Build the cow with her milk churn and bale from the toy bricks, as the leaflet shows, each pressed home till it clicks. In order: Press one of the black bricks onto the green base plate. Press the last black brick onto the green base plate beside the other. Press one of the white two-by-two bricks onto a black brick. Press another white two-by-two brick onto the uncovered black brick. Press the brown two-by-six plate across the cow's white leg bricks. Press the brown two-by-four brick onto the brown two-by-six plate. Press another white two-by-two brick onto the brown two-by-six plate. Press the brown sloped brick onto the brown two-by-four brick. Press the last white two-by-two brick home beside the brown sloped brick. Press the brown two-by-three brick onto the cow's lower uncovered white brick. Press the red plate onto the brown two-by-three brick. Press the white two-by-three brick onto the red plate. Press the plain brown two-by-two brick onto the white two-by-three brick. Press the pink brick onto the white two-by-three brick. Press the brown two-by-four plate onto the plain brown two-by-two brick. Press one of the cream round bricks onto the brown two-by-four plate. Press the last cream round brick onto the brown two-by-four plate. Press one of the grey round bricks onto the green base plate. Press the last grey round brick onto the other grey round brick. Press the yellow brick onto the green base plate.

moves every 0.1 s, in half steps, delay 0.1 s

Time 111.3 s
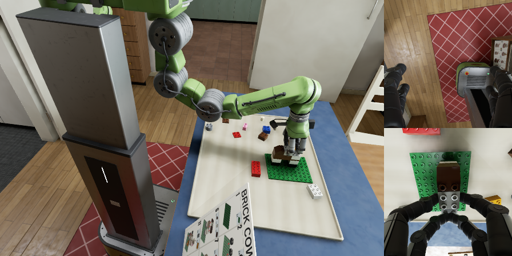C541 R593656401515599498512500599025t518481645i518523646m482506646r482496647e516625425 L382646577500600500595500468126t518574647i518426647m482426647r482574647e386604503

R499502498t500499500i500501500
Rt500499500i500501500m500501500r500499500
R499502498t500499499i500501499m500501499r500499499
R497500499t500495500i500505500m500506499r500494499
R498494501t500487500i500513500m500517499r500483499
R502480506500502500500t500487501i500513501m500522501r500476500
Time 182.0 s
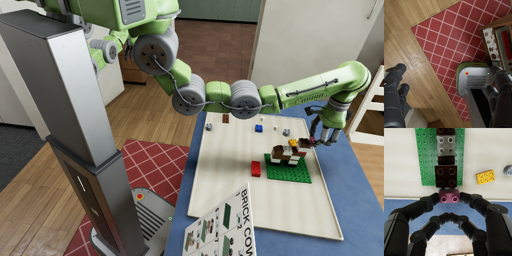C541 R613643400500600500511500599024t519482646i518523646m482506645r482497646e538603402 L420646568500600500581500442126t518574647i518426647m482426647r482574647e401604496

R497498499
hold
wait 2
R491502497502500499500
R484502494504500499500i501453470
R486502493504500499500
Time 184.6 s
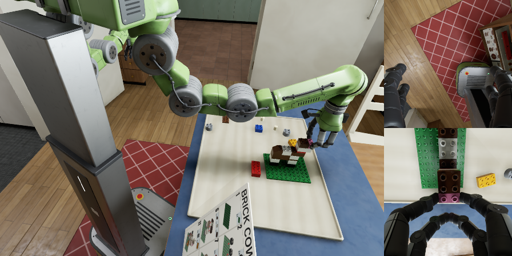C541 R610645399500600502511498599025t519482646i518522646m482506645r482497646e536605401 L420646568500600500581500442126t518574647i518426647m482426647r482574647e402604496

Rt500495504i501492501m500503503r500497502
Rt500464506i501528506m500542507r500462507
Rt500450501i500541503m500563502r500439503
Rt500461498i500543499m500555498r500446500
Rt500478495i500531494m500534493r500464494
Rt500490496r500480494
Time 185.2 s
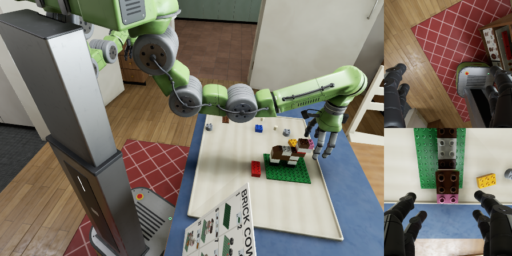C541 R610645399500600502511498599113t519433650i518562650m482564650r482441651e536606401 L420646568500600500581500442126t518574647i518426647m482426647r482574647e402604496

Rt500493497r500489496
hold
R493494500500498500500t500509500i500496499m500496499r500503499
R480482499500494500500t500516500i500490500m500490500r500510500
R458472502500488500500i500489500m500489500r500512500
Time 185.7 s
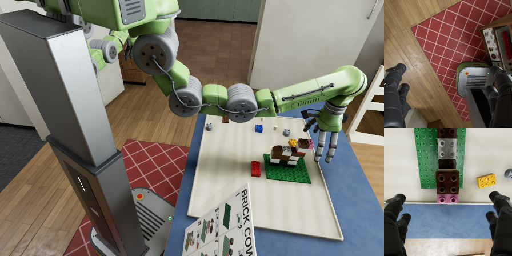C541 R610644399500600502510498599123t519431647i518570647m482570647r482430647e535605401 L420646568500600500581500442126t518574647i518426647m482426647r482574647e402604496

R427472506500478500500t500508500i500489500m500489500r500511500
R404480515500468500500t500505500i500489500m500489500r500511500
R396490525500462500500t500504500i500489500m500489500r500511500
R402500533498460501500t500504500i500489500m500489500r500511500
R411510544498458504500t500506500i500489499m500489498r500511498
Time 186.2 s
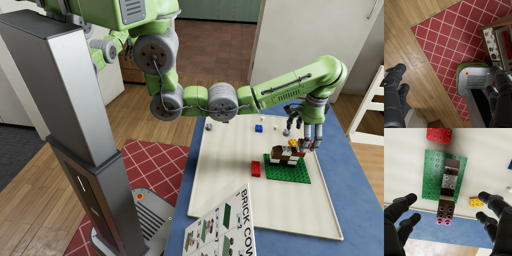C541 R590639403502600503486498599092t519445647i518553647m482552647r482448647e514606403 L420646568500600500581500442126t518574647i518426647m482426647r482574647e402604496

R419516552498458504500t500507500i500489494m500489493r500511493
R428520561499458503500t500508500i500488489m500488488r500512488
R434522567499460503500t500508497i500488485m500488486r500512486
R440524572499460503500t500509493i500491489m500496493r500504493
R445526576499458503500t500509490i500497494m500496495r500504495
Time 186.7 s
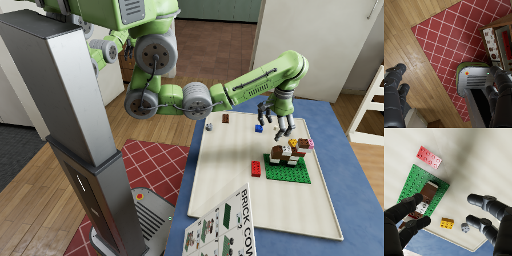C541 R572642416501600501455499589064t519455646i518535636m482534635r482466635e500608407 L420646568500600500581500442126t518574647i518426647m482426647r482574647e402604496

R450528580501458502500t500510488i500498499
R455530584501460502500t500512494i500495498m500494497r500506497
R458532587501460502500t500498502i500499500m500499500r500501500
R458532587501460502500t500498500
R459532586500460500500t500500496
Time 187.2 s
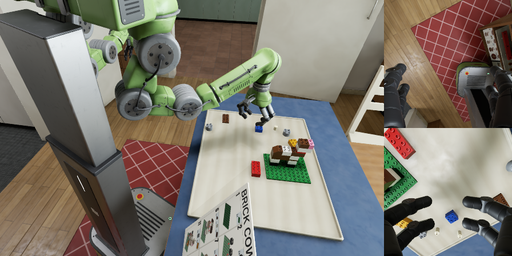C541 R559649439500600500423500564045t519467636i518528630m482529630r482471630e491614412 L420646568500600500581500442126t518574647i518426647m482426647r482574647e402604496

R459534586502460499500t500505495i500499500m500499500r500501500
R458538587502460499500t500508497i500488496m500487495r500513495
R456542585503460501500t500498500i500501500m500500499r500499500
R454546582501460502500t500500499i500503501m500503501r500497501
R453550573500462500500t500498499r500493502
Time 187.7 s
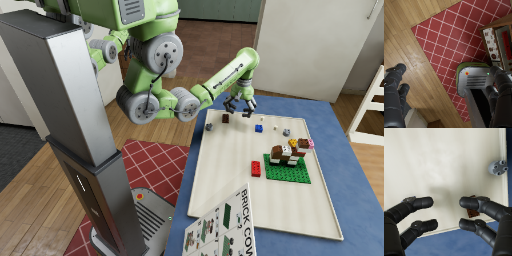C541 R549659462500600500406500533039t519470631i518525629m482525629r482475629e490620418 L420646568500600500581500442126t518574647i518426647m482426647r482574647e402604496

R456554559502468499500i500503501
R464552544504476499500
R476546526503484501500
R488534511
R497520502502498499500
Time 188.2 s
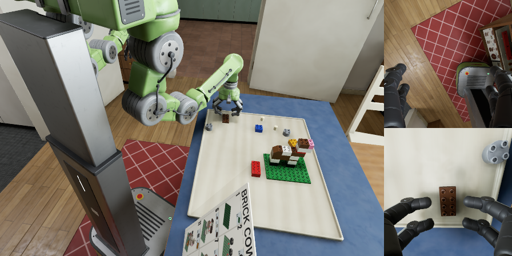C541 R540671475500600499401500511043t518470630i518529631m482529631r482470630e488625420 L420646568500600500581500442126t518574647i518426647m482426647r482574647e402604496

hold
hold
hold
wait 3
R501504497
hold
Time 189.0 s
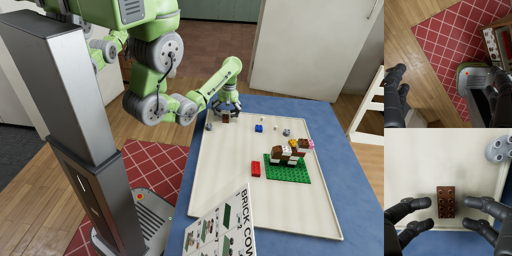C541 R540672475500600500401500511044t518470630i518529631m482529631r482470630e488626419 L420646568500600500581500442126t518574647i518426647m482426647r482574647e402604496

hold
hold
R502518499
R504536499
R504536499
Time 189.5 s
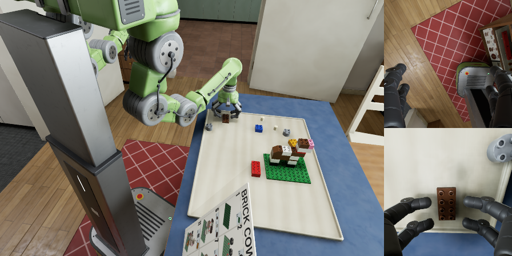C541 R540676475500600500401500511044t518470630i518529631m482529631r482470630e488628419 L420646568500600500581500442126t518574647i518426647m482426647r482574647e402604496

R502524499
R501516497
R501510497
R499506498
hold
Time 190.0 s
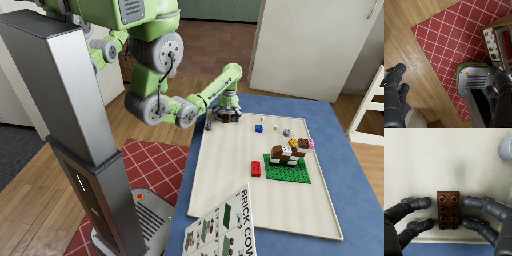C541 R541679475500600500401500511044t518470630i518530630m482529631r482470630e488629419 L420646568500600500581500442126t518574647i518426647m482426647r482574647e402604496

Rm500501500
hold
Rt500505500i500498500m500498500r500503500
Rt500506500i500495500m500495500r500505500
hold
Rt500503500i500495500m500495500r500505500
Ri500496500m500495500r500505500
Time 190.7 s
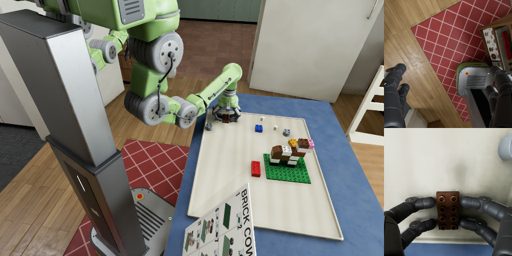C541 R541679475500600500401500511034t519476630i518525630m482525630r482474630e488629419 L420646568500600500581500442126t518574647i518426647m482426647r482574647e402604496

Ri500496500r500505500
Rt500502501i500496501m500496501r500505501
Rt500503500i500500501m500501500r500499500
Rt500499500i500499500m500499500r500501500
Rt500506496i500488494m500488494r500512494
Rt500513493i500478488m500477487r500524487
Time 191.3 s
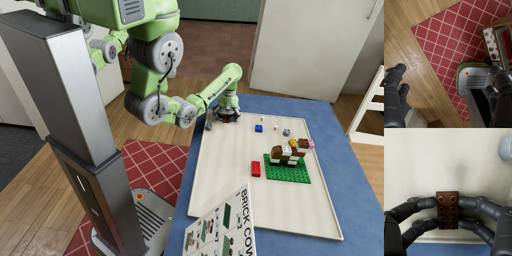C541 R541679475500600500401500511027t518478630i518521630m482521630r482478630e488629419 L420646568500600500581500442126t518574647i518426647m482426647r482574647e402604496

Rt500518489i500472482m500472481r500529481
R501500497t500518490i500473483m500473483
R506486491
R514468481
R529450461
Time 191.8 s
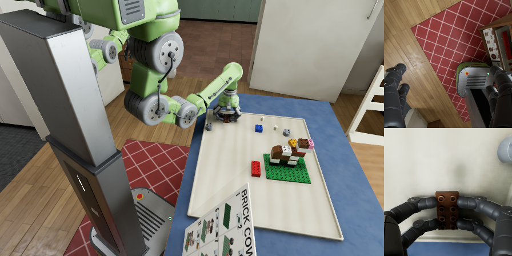C541 R542676473500600500401500511026t519479630i518520630m482520629r482479630e488628419 L420646568500600500581500442126t518574647i518426647m482426647r482574647e402604496

R541442443
R555438431
R560442425
R563448421498502501500
R561452420
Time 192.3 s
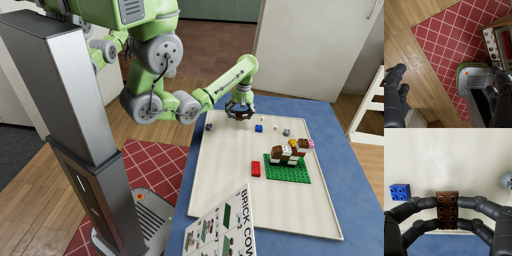C541 R555661456500600501401500511026t519479630i518520630m482520629r482479630e492620416 L420646568500600500581500442126t518574647i518426647m482426647r482574647e402604496

R563454418
R565456417
R565458417
R564458416
R565462415
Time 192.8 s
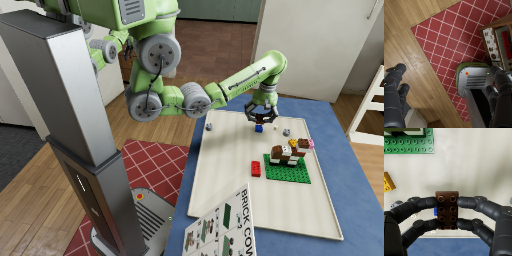C541 R570650438499600501401499512026t519479630i518520630m482520629r482479630e499612414 L420646568500600500581500442126t518574647i518426647m482426647r482574647e402604496

R566464416
R568468415
R567470413499502498500
R565476415
R563484418
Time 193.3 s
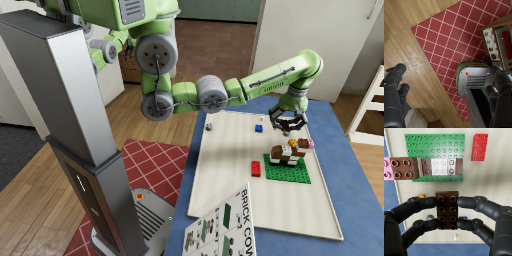C541 R589641414499600501401499512026t519479630i518520629m482520629r482479630e516601407 L420646568500600500581500442126t518574647i518426647m482426647r482574647e402604496

R554496427
R544506441
R527516462
R514522481
R504518495
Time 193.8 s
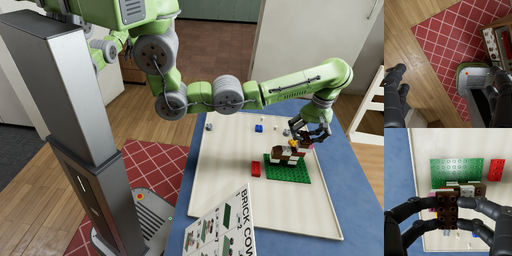C541 R599643400499600501401499512026t519479630i518520629m482520629r482479630e525600402 L420646568500600500581500442126t518574647i518426647m482426647r482574647e402604496

hold
R497502499
R497500499499500498500
hold
R497502499499500496500
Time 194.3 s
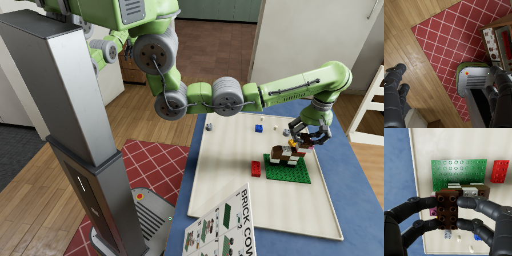C541 R600643400500600500401500512026t519479630i518520629m482520629r482479630e525601402 L420646568500600500581500442126t518574647i518426647m482426647r482574647e402604496

R496504501497502492500
R496506501
R497506502
R498508501
R497510499
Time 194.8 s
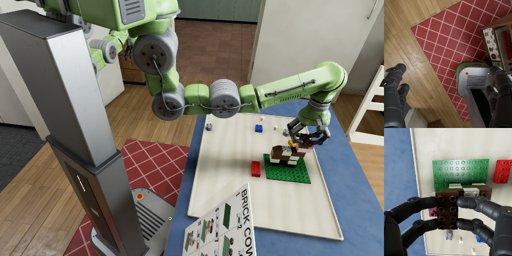C541 R599644401503600499401503513026t519479630i518520629m482520629r482479630e523603403 L420646568500600500581500442126t518574647i518426647m482426647r482574647e402604496

R496514498
R493518500
R490522500
R488526501
R490522500t500518488m500474485
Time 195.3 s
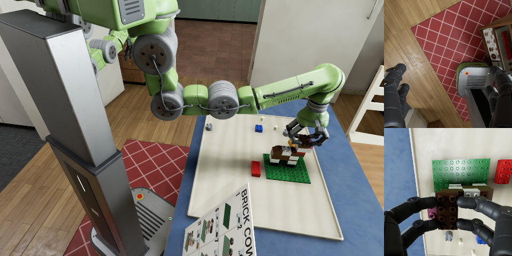C541 R599646401504600499401504513026t519478630i518520629m482520629r482478630e522604403 L420646568500600500581500442126t518574647i518426647m482426647r482574647e402604496

hold
Rt499518489m500473483r500529482
hold
Rt499514493i500479489m500479489r500523488
R497514499t501505498i500492497m500492497r500509497
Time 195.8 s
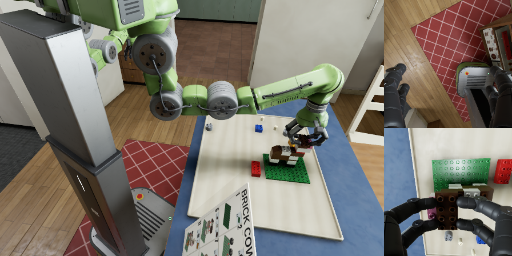C541 R598646401504600499401504514026t518478630i518520629m482520629r482478630e522605403 L420646568500600500581500442126t518574647i518426647m482426647r482574647e402604496

R502508499t502499500i500500501m500500501r500500501
R502506499t501498500i500501500m500501500r500499500
R502504499t501497500i500502500m500502500r500498500
R499502498t501497501i500502500m500502500r500498500
R499500498t500495501i500506500m500506500r500494500
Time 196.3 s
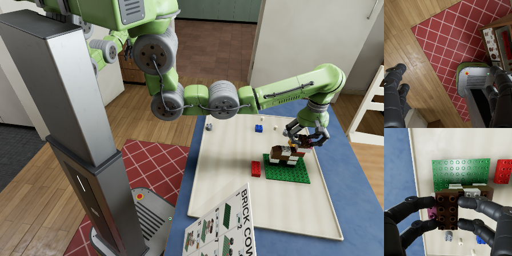C541 R599646401503600499401503513031t520475630i518522629m482522629r482476630e522604403 L420646568500600500581500442126t518574647i518426647m482426647r482574647e402604496

Ri500509500m500509500r500493500
R498494501i500506501m500506501r500493501
R497480509500498500500t499499500r500497501
R497466524500496500500r500500501
R494470555500492500500r500501500
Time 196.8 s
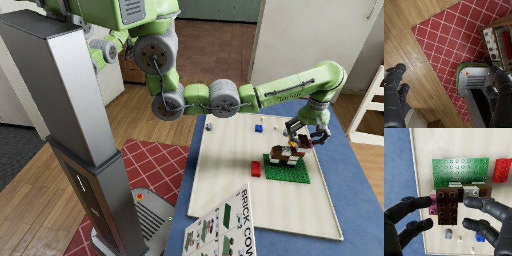C541 R599642403503600499401503512043t519471631i518529630m482529630r482469631e523602404 L420646568500600500581500442126t518574647i518426647m482426647r482574647e402604496

R491484586501486502500
R492508605501484502500
R491526608501484502500
R491542608501484502500e503510544
R490550603501484502500
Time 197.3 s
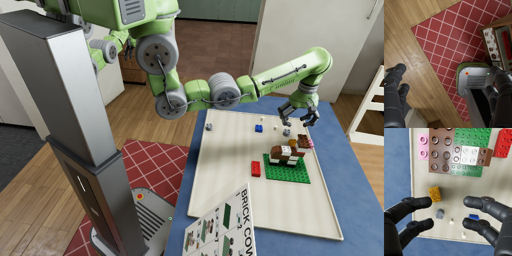C541 R598643425502600499400502500043t519471631i518529630m482529630r482470631e523602411 L420646568500600500581500442126t518574647i518426647m482426647r482574647e402604496

R490558599501486502500
R492560595503486501500
R493566592503486501500
R494570587503486501500
R495570571502490499500
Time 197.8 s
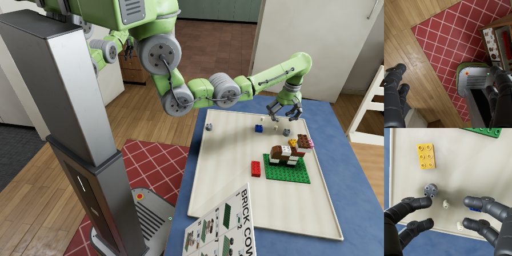C541 R596660452499600499401499486043t519471631i518529630m482529630r482470631e525608424 L420646568500600500581500442126t518574647i518426647m482426647r482574647e402604496

R495564554502492499500
R497554531
R497542514
R498524501
hold
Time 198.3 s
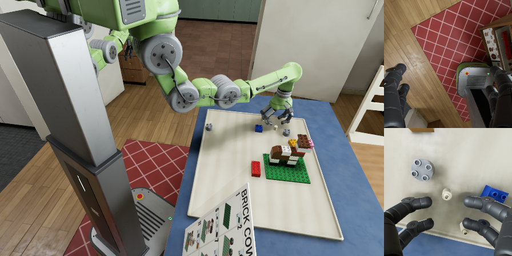C541 R595672461499600499402499482043t519471631i518529630m482529630r482470631e526612428 L420646568500600500581500442126t518574647i518426647m482426647r482574647e401604496

R499502498502500499500
hold
hold
R501504497
R502508496
R502516496
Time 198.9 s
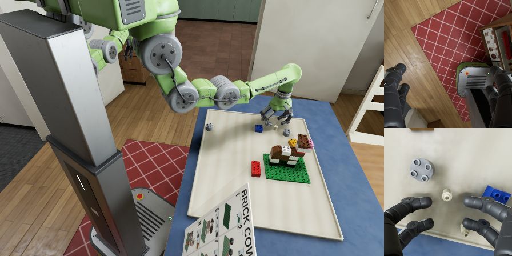C541 R596673461500600500402500482043t519471631i518529630m482529630r482470631e526613428 L420646568500600500581500442126t518574647i518426647m482426647r482574647e401604496

R501522497
R499522498
R499518498
hold
R497504499
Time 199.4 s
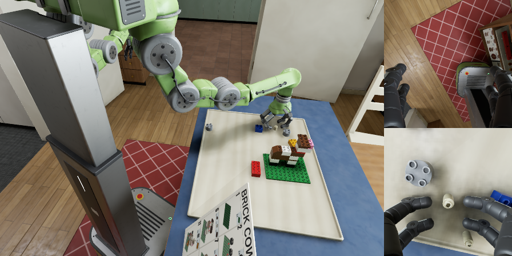C541 R596677460499600500402500482043t519471631i518529630m482529630r482470631e526614428 L420646568500600500581500442126t518574647i518426647m482426647r482574647e401604496

hold
hold
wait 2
Rt500505500i500495500m500495500r500505500
hold
Ri500495500m500495500r500505500
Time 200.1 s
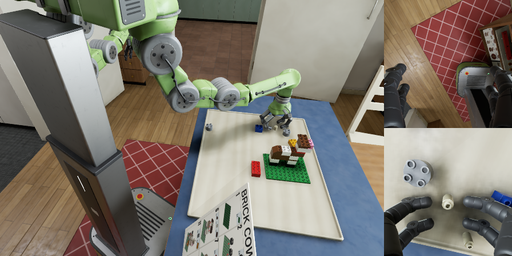C541 R596678460500600500402500482038t519473631i518527630m482527630r482472631e526615428 L420646568500600500581500442126t518574647i518426647m482426647r482574647e401604496

Rt500502500i500495500m500495500r500505500
Rt500502500i500495500m500495500r500505500
Rt500502500i500495500m500495500r500505500
Rt500503499i500495500m500495500r500505499
Rt500504499i500495500m500495500r500505499
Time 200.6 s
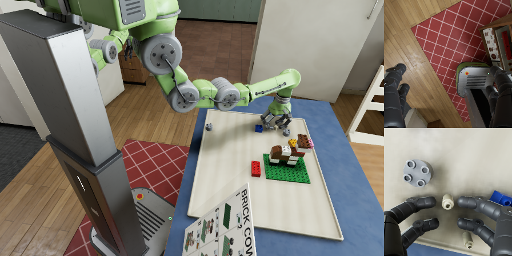C541 R596678460500600500402500482028t519477631i518520630m482521630r482479631e526615428 L420646568500600500581500442126t518574647i518426647m482426647r482574647e401604496

Rt500504500i500495500m500495500r500505500
Rt500504500i500495500m500495500r500505500
Rt500504500i500495500m500495500r500504500
Rt500504500i500495500m500495500r500505500
Rt500504500i500495500m500495500r500505500
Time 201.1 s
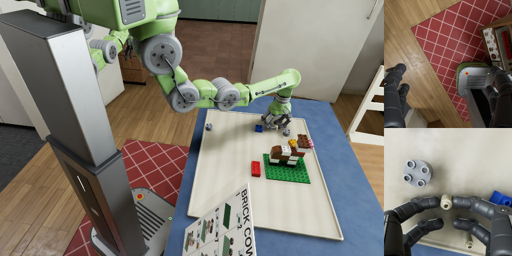C541 R596678460500600500402500482015t519483630i518513630m482513630r482486630e526615428 L420646568500600500581500442126t518574647i518426647m482426647r482574647e401604496

Rt500499500i500501500m500495500r500505500
Rm500495500r500505500
Rm500495500r500505500
Rt500502499i500498499m500499500r500501500
Rt500510496i500487493m500490493r500510493
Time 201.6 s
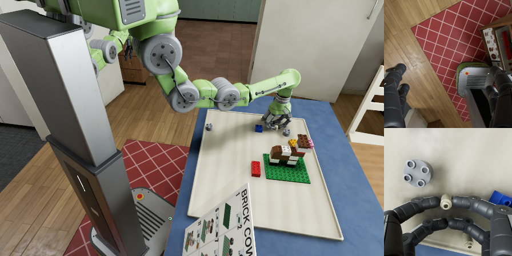C541 R596678460500600500402500482015t519483631i518513631m482506631r482493631e526615428 L420646568500600500581500442126t518574647i518426647m482426647r482574647e401604496

Rt500517491i500477485m500480484r500520484
Rt500520487i500472479m500474478r500526478
Rm500475479r500525479
Rt499520487i500471478m500475480r500525480
R499492496
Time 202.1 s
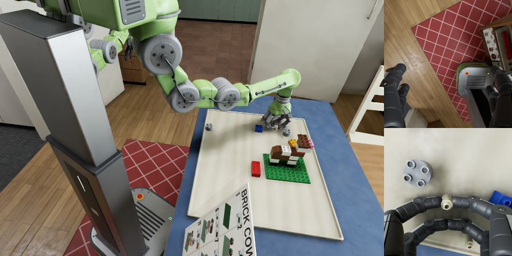C541 R596678460500600500402500482010t519486630i518512630m482504629r482495629e526615428 L420646568500600500581500442126t518574647i518426647m482426647r482574647e401604496

R499474488
R498454472500504500500
R495438453500506500500
R491428436500510500500
R484426424500510500500
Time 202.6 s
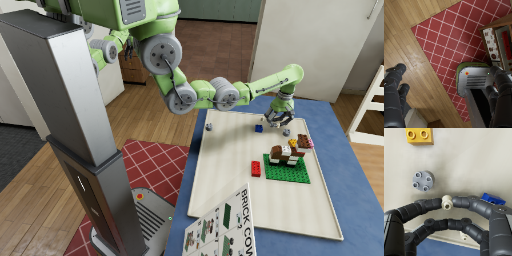C541 R596667454500600501401500485010t517487631i518512631m482504629r482495629e523612423 L420646568500600500581500442126t518574647i518426647m482426647r482574647e401604496

R480430417498512501500
R478434414499512503500
R478438411499512503500
R480442410498512501500
R485444406497514502500t502519486i499470476m500475479
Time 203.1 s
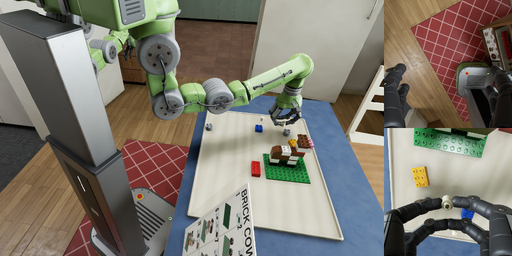C541 R591649432501600501400501496010t517487631i518512631m482504629r482495629e517607413 L420646568500600500581500442126t518574647i518426647m482426647r482574647e402604496

R492446404498514504500
R504454403499514503500
R517464404498514501500
R528478413498512501500
R534494429498510501500
